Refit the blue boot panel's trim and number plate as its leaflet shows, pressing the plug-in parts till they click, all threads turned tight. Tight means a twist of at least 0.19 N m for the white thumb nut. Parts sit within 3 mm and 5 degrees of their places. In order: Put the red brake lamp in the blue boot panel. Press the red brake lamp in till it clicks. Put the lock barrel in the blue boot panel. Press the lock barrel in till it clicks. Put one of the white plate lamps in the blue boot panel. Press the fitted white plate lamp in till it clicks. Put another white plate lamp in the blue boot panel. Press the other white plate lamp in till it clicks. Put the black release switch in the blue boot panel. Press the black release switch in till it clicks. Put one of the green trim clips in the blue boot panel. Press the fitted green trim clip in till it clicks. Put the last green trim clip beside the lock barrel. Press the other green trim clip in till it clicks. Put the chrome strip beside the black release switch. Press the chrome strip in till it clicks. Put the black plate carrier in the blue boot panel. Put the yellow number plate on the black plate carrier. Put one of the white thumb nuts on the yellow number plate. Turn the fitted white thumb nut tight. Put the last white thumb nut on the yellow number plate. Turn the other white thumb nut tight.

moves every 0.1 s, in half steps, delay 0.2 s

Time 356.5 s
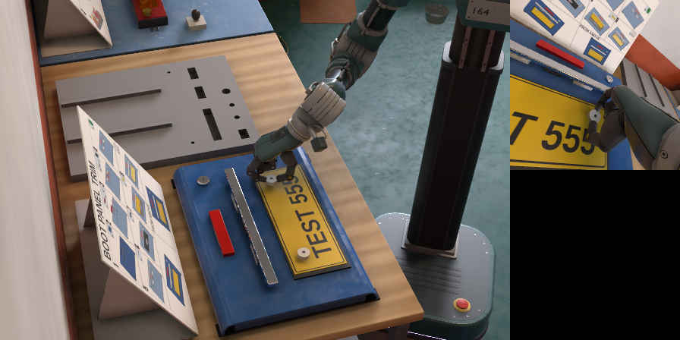C543 R516807564497600494401498514010t518529606i518564608m507545562r490542556l478541551e570781640

R504502501503602500500e529506375
R504502501503564500500
R502502501503526500500
hold
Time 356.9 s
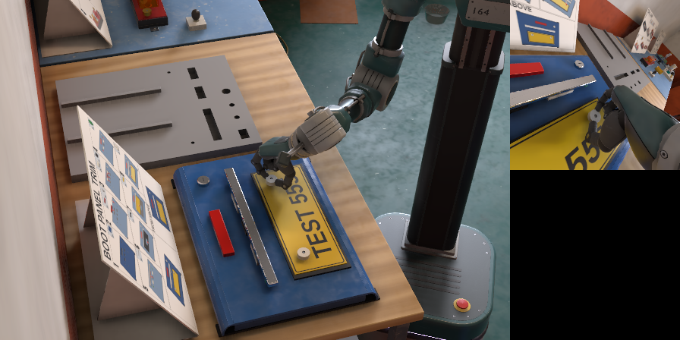C543 R516807564495600497428498570010t518529607i518564608m507545562r490542556l478541551e576783620

hold
R500502503500498500500t501506497i501493497
R500502503500496500500t500502499i500498499
Rt500499500i500501500
R500502503500488500500t500498500
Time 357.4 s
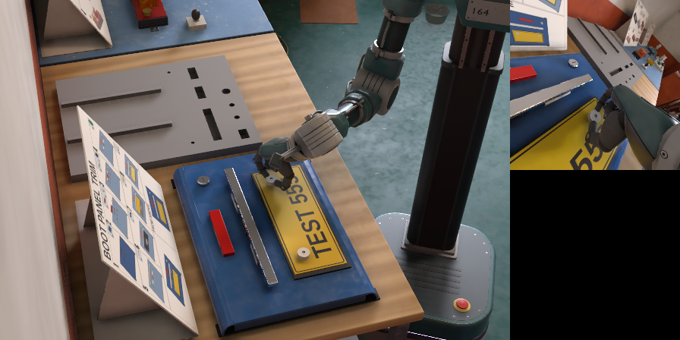C543 R516807564495600498432498573010t517529606i518564608m507545562r490542556l478541551e576783616

R500502503500456500500t500497500i500502500
R499500504497420500500t500497500i500503500e476498598
R499498504497396500500t499495501i499506500m500499502r500499502l500499501
R499498502497388500500t499495500m500499507r500499504l500499503
